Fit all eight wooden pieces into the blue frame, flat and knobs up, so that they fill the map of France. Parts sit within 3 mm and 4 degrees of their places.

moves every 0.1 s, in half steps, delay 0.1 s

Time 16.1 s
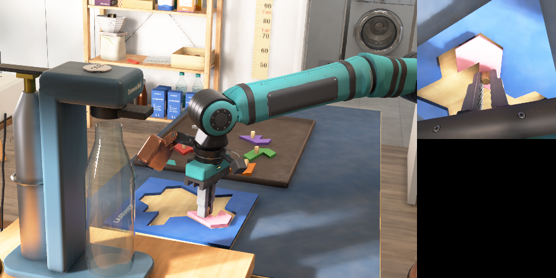C519 R504650558497600503449501414012

R502504497
hold
hold
R502500501500500500515
hold
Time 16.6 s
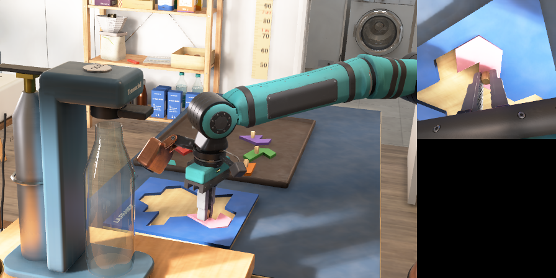C519 R504651557498600503449501414020

hold
hold
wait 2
R502472501
R501448505
R499434529500496500500
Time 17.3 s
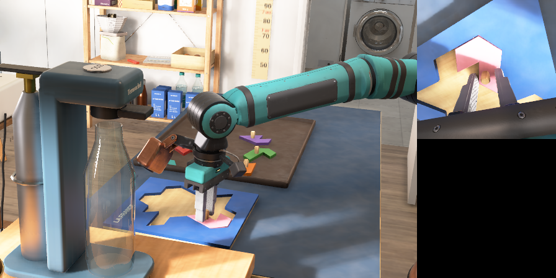C519 R504646558498600503449501414027

R496438558500490500500
R488456593500480500500
R485472615500470500500
R483486630501460498500
R484492632501452498500
